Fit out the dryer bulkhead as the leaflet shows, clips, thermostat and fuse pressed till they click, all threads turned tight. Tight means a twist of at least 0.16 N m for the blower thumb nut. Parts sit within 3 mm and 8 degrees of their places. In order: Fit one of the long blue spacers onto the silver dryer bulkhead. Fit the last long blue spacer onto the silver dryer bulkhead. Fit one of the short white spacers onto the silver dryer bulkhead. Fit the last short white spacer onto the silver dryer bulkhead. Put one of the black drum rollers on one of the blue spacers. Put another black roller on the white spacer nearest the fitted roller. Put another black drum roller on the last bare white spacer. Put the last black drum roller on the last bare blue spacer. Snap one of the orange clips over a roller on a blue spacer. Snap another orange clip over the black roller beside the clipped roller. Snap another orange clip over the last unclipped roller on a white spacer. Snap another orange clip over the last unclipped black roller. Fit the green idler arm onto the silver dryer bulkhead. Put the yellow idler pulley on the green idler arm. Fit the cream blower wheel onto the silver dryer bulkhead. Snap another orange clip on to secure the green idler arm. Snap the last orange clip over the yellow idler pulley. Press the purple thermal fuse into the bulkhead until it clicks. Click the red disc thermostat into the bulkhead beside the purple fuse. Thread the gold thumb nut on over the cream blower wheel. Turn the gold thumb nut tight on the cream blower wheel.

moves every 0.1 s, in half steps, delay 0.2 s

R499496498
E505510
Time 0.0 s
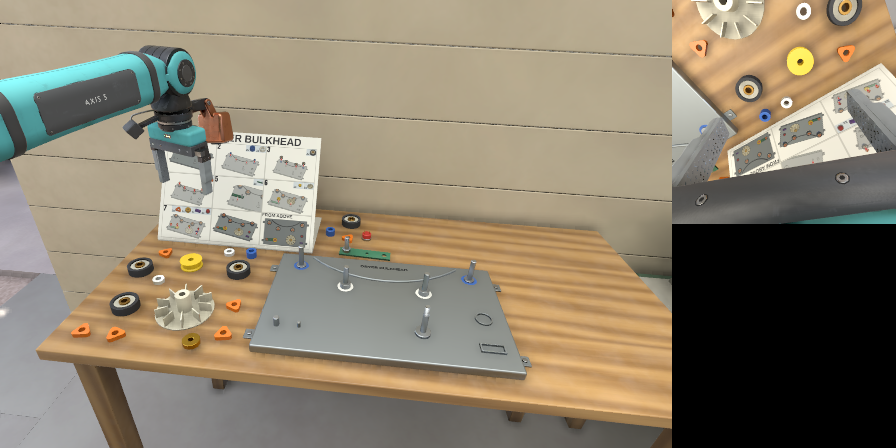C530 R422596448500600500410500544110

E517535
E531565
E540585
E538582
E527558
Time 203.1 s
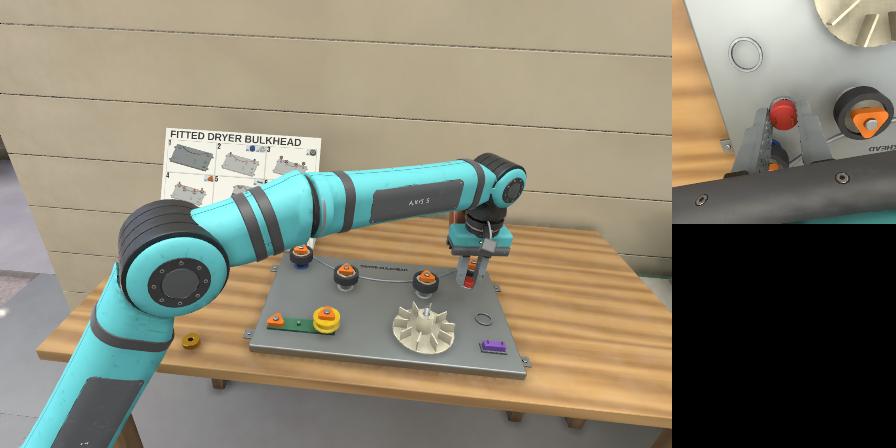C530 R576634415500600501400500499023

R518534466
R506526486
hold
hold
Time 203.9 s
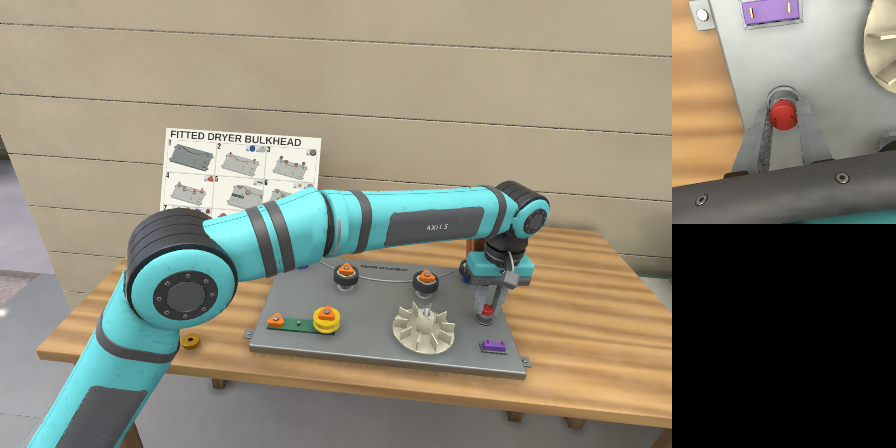C530 R581641407501600500400501499023

R498512500500502500500
R498514500
R498508500
R496500500
hold
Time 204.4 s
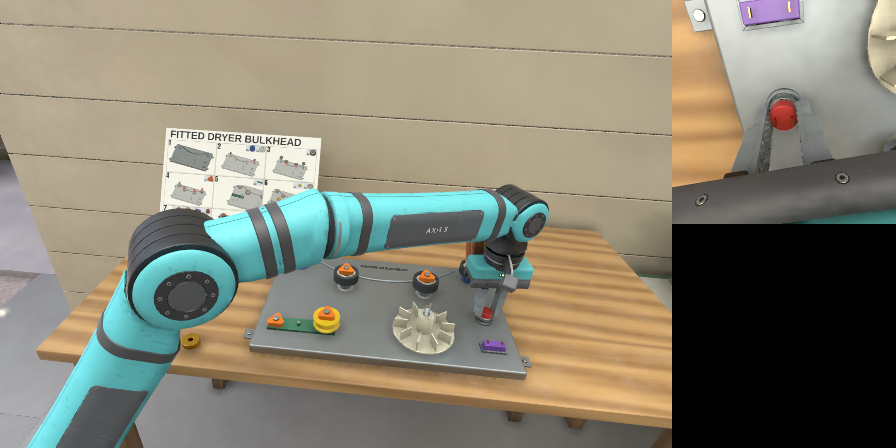C530 R581643407500600500400500500023

R494496498
R496496496
R498496496
R500496496
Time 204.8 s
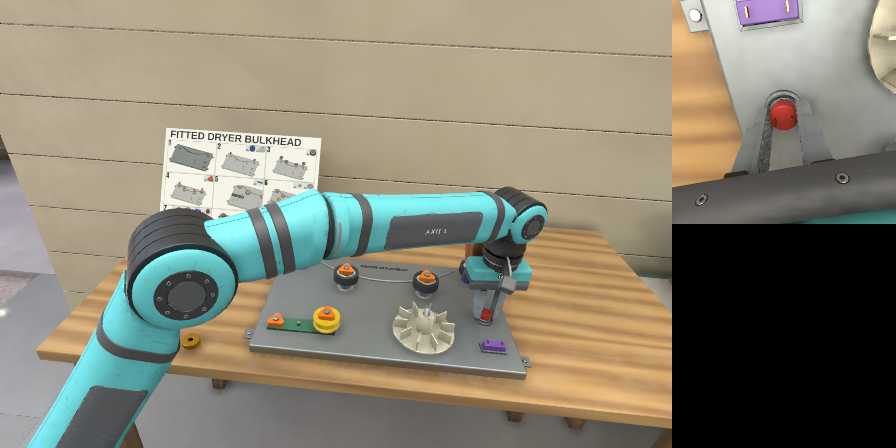C530 R581644407501600500400501500023

R500498498
R498500500
hold
R496498500
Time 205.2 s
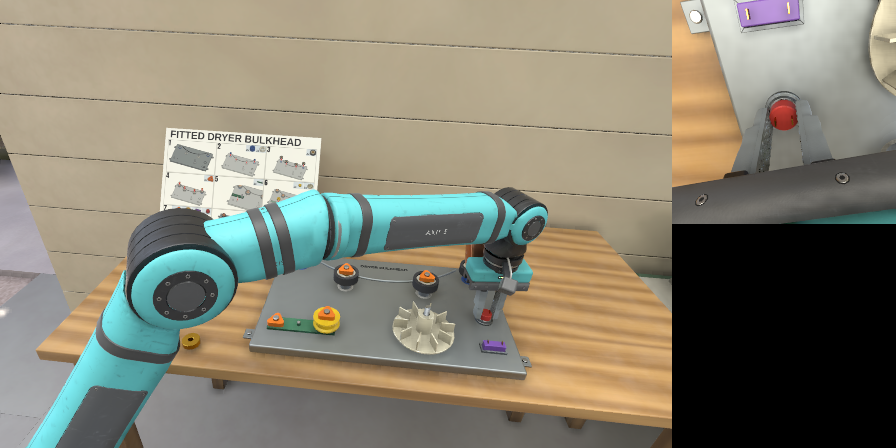C530 R581644407500600500400500500023

hold
R498498500
hold
R498500500
R498512500
R498524500
R498528500
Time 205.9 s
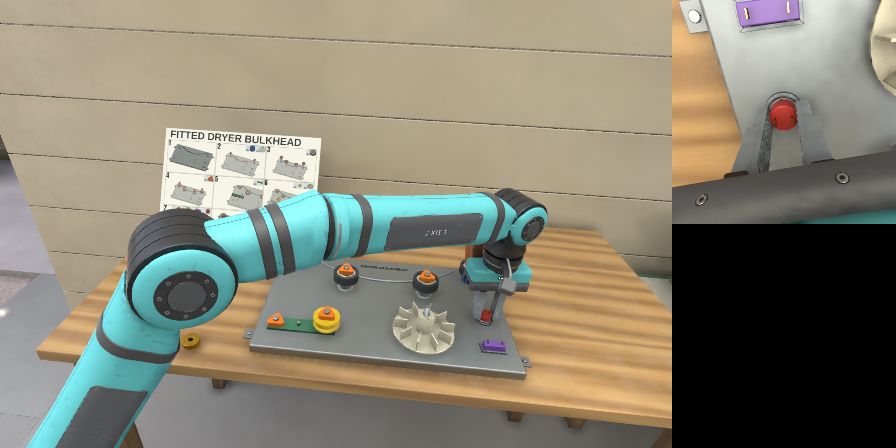C530 R581644407501600500400501500023

R498524500
R498508498
R498494498
R498490498
hold
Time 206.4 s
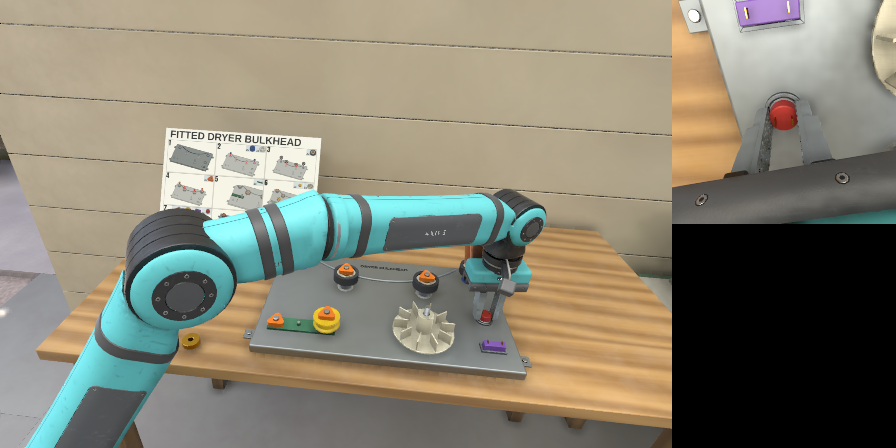C530 R581645407501600500400501499023

hold
R496490500500500502514
hold
hold
R498496498500500500500
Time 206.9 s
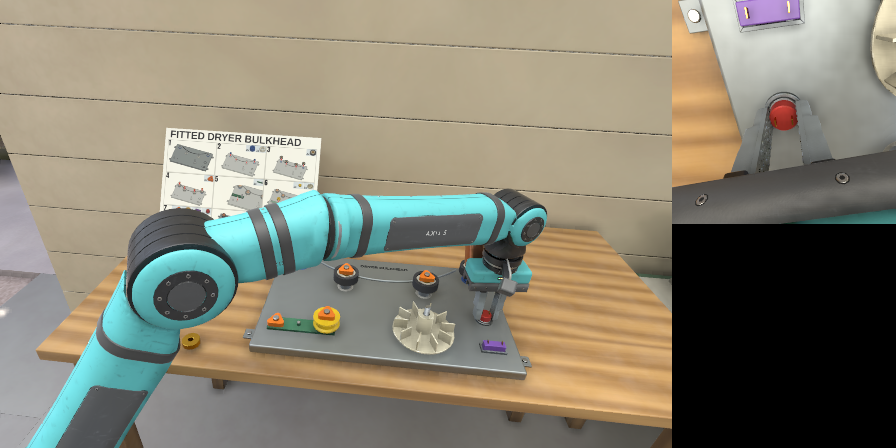C530 R581644407500600500400500499035

R498492498
R498474498
R492450500500500500511
R464434496500498500500
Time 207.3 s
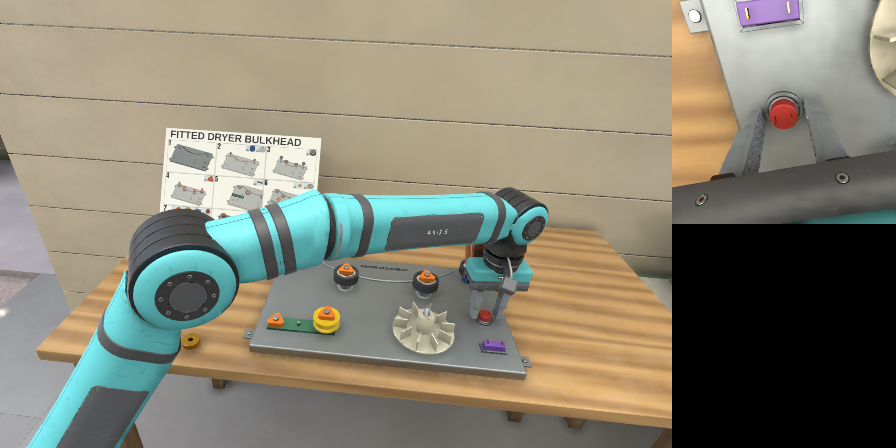C530 R581644407500600500400500499037

R430434494500496500500
R396448489500494500500
R376468488
R366486491500494500500
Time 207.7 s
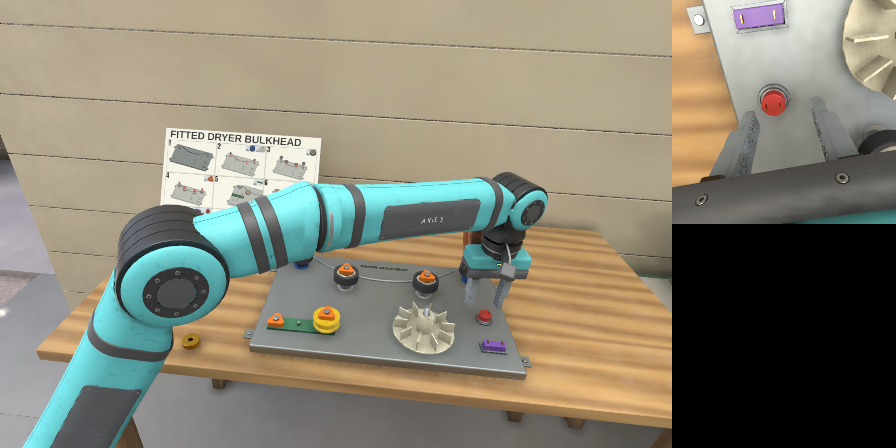C530 R574634406500600500400500498048

R362492491500494500500
R362494493500494500500
R364496493500494500500
R364496496
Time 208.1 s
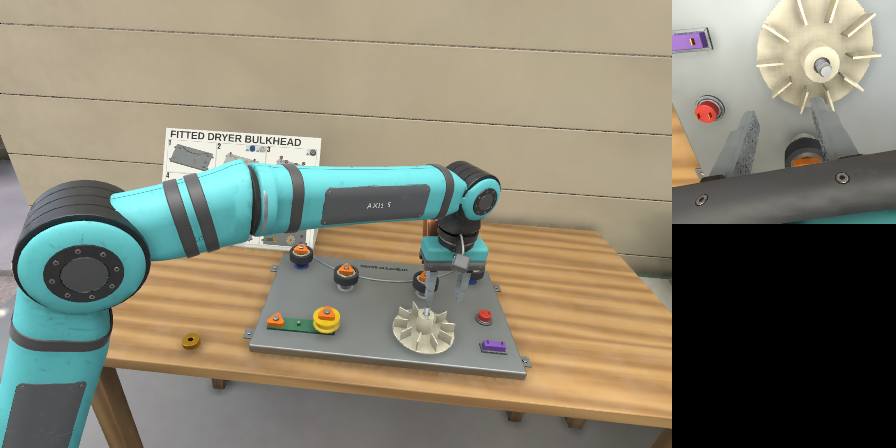C530 R548631404500600500400500494048

R364496495500494500500
R362494495
R362496492500494502500
R364496493500494502500
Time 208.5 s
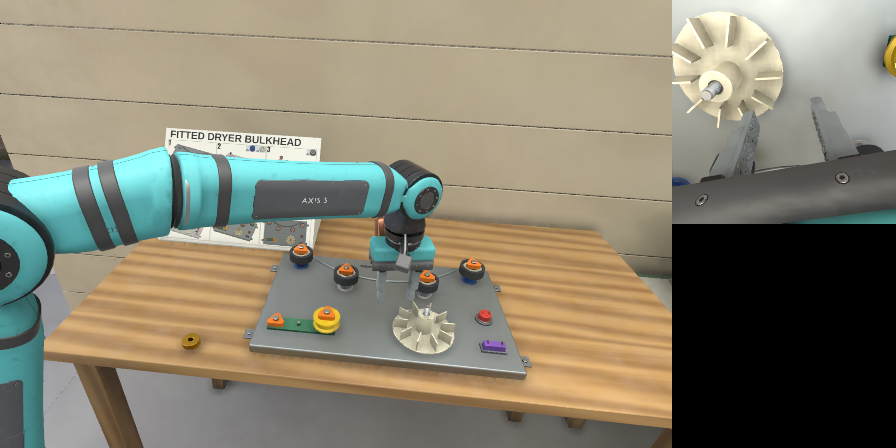C530 R527632404501600500400501491048

R364496492500494502500
R364496491502494500500
R364496489502494500500
R365496486
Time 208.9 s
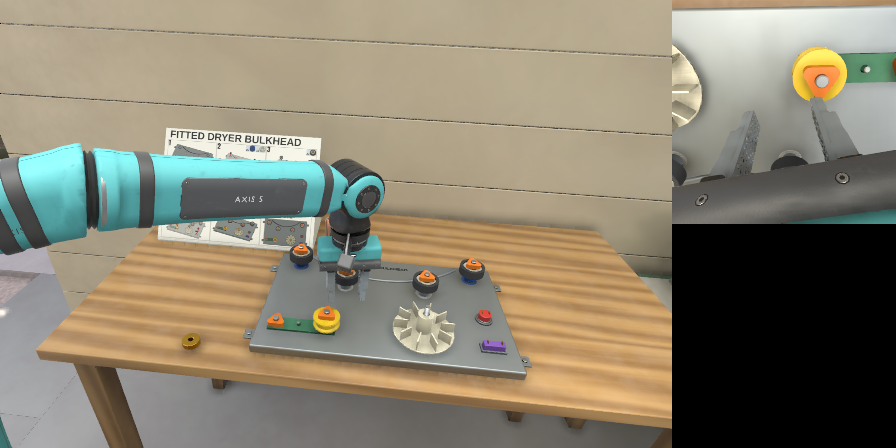C530 R503632403500600499401500487048

R365496485500494502500
R365496482500494502500
R366496477500494502500
R367498473500494500500
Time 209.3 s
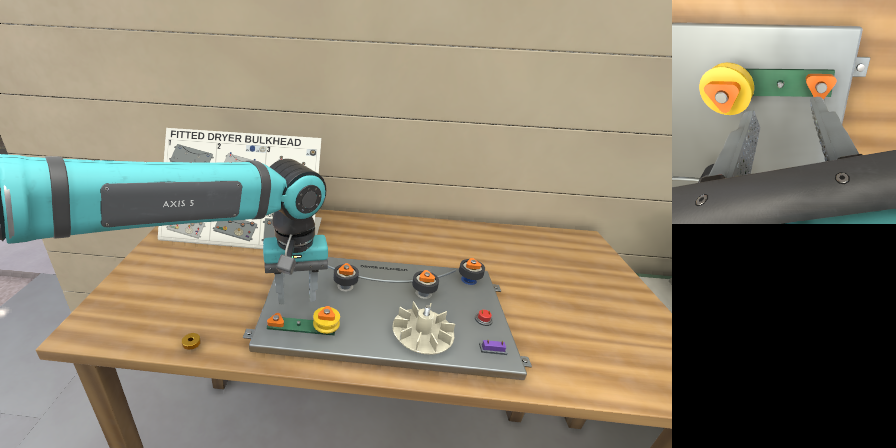C530 R479632400501600500401501484048

R367502470
R370510468500494500500
R374518465502494502500
R393532466502494502500
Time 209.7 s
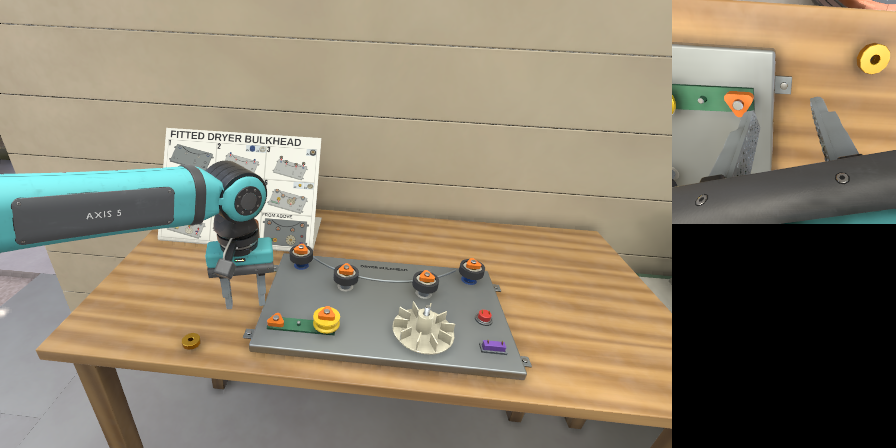C530 R455632396501600500402501481048

R414540471
R447544482500498502500
R472538489
R489524495
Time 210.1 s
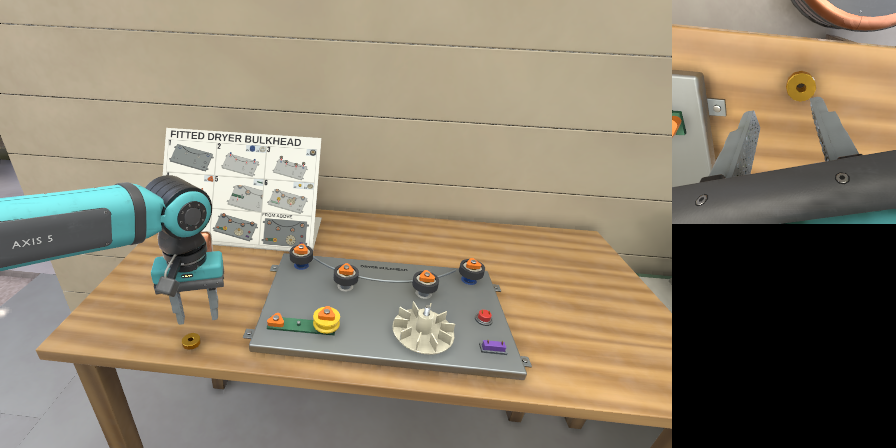C530 R437638390501600500403501478048

hold
hold
hold
hold
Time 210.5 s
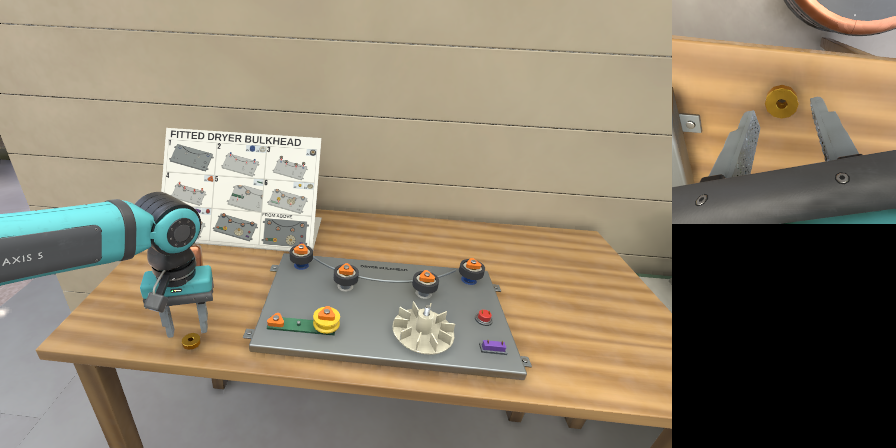C530 R435643390500600500403500477048

hold
hold
R500498498
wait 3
R502512499500498498500
R502528499
R502540499
R500538498
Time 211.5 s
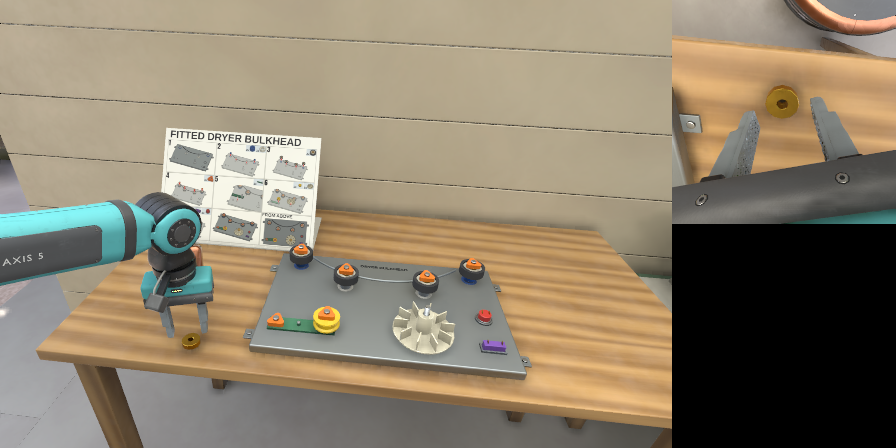C530 R435644390500600500403500477048

R500526498
R500514498
hold
hold
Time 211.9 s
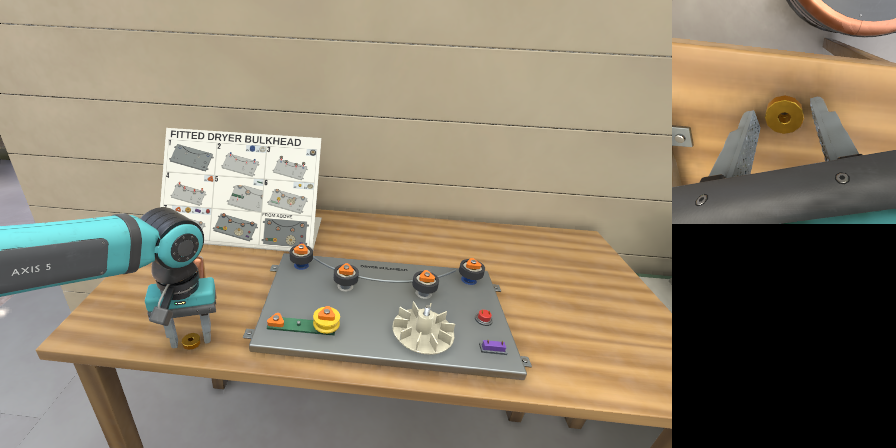C530 R436650389501600500403500477048

hold
R499496498500500500460
R499496498500500500460
R499496498500500500460
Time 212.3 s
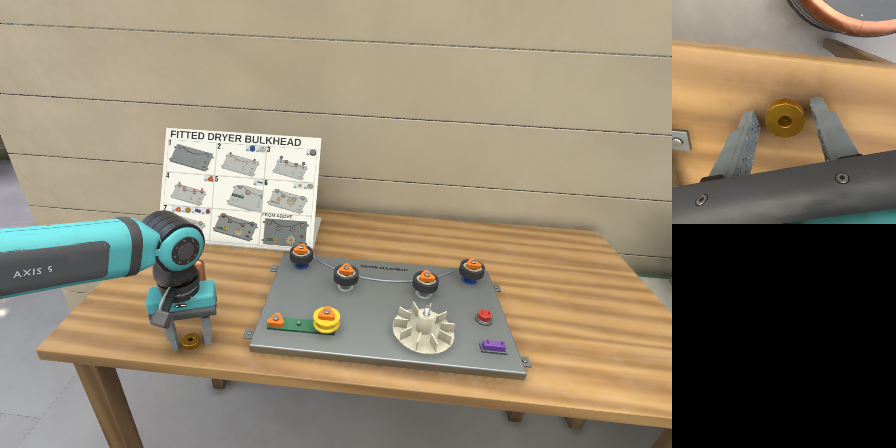C530 R436651389501600500403500477042

R498498500500500500490
R500486500500498500490
R500466498500496500490
R504434499502488500500
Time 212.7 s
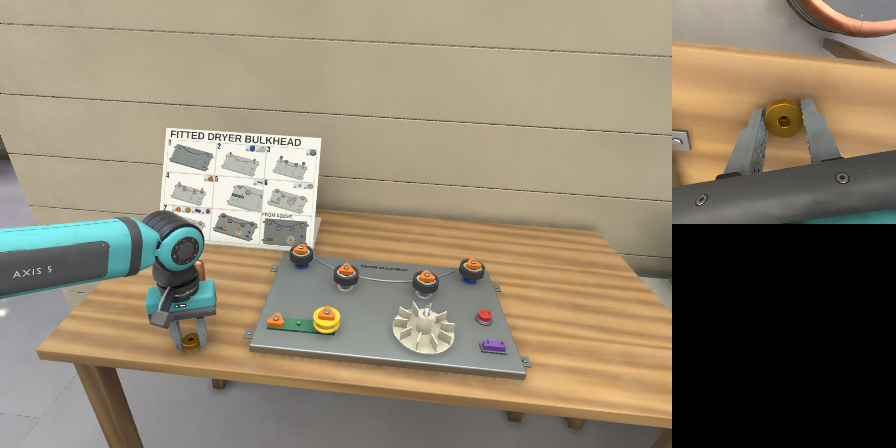C530 R435651389500600500403500476032

R513404499502478500500
R531388502500470500500
R554388502498466499500
R580408504498464499500
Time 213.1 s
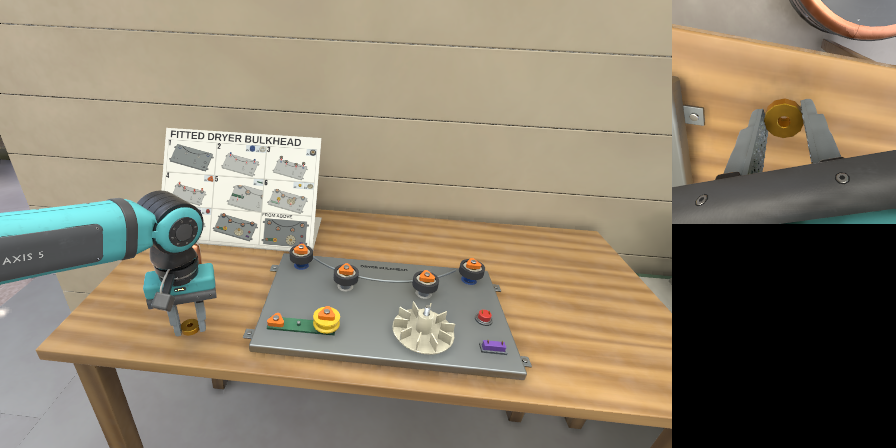C530 R438637390500600501406501465032

R602434505500464500500
R618460505500464500500
R628480506500464500500
R630490505498462499500
